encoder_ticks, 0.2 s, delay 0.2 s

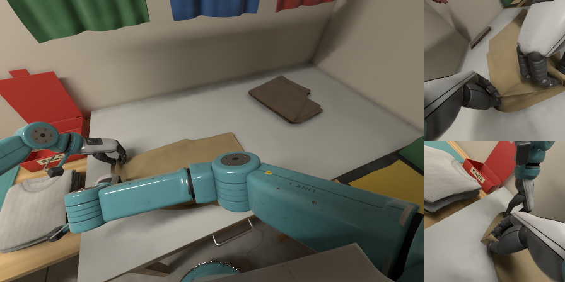R joints 63 -23 -92 70 18 -84 82, 396 221 858, 3 1 -100, 97 22 3, 6, tips 15 44 124, 22 64 125, 4 65 124. L joints 66 51 -73 83 98 -51 -46, 526 243 863, 0 0 -100, -42 91 0, 0, tips 17 -49 123, 22 -63 125, 5 -54 125. Torso joints 318. Base. Head -12 50. Camera 139 -16 1369, 63 -13 -77, -21 -98 0
2759,1789,1005,2840,2255,1095,2982,6,15,44,124,22,64,125,4,65,124,2796,2630,1214,2988,3168,1468,1520,0,17,-49,123,22,-63,125,5,-54,125,318,0,0,2048,1912,2617

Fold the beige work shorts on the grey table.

2788,1805,1017,2890,2286,1058,2984,0,20,75,106,20,42,117,4,53,120,2818,2636,1219,3011,3160,1449,1552,0,19,-79,106,20,-43,117,5,-42,119,318,0,0,2048,1913,2616
